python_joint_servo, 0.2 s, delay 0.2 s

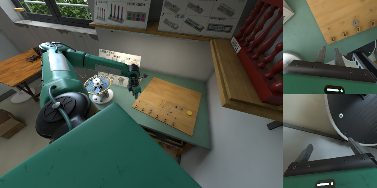R joints -52 10 -5 78 8 -26 44, -81 -305 435, 0 1 -100, 64 77 1, 110. L joints 94 84 -116 124 -102 72 25, 404 432 913, -1 0 -100, -29 -96 0, 26. Torso joints 685. Base. Head 46 49. Camera 105 58 1473, 46 47 -75, 72 -70 0
right.servo_j([-0.899, 0.181, -0.083, 1.364, 0.135, -0.453, 0.761])
right.gripper.move(0.110)
left.servo_j([1.644, 1.471, -2.021, 2.157, -1.779, 1.262, 0.428])
left.gripper.move(0.026)
torso.move(0.685)
base.move(0.000, 0.000, 0.000)
head.move(0.800, 0.848)

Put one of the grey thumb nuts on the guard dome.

right.servo_j([-0.902, 0.180, -0.082, 1.368, 0.134, -0.454, 0.761])
left.servo_j([1.552, 1.164, -2.048, 2.079, -1.834, 1.148, 1.205])
torso.move(0.684)
head.move(0.799, 0.849)
